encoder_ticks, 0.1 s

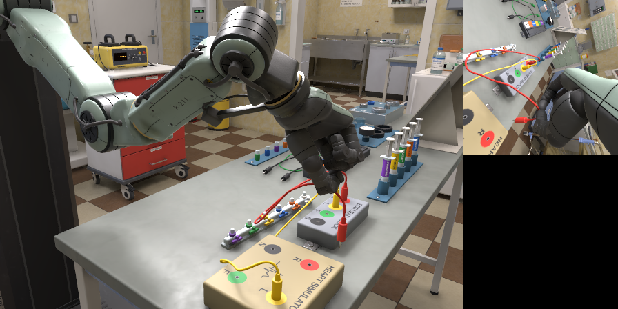R joints -3 53 69 40 -97 -93, 808 164 136, 47 7 -88, -17 98 -1, 0, tips 22 48 129, 26 63 131, 8 54 76, -13 51 67. Torso joints 498. Base. Camera 1053 -318 375, -66 68 -33, 72 70 1
2019,2654,2831,2503,946,987,0,22,48,129,26,63,131,8,54,76,-13,51,67,498,0,0,2048

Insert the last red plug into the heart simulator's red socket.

2031,2638,2895,2522,900,1020,0,23,58,123,27,54,125,8,54,76,-13,51,67,498,0,0,2048
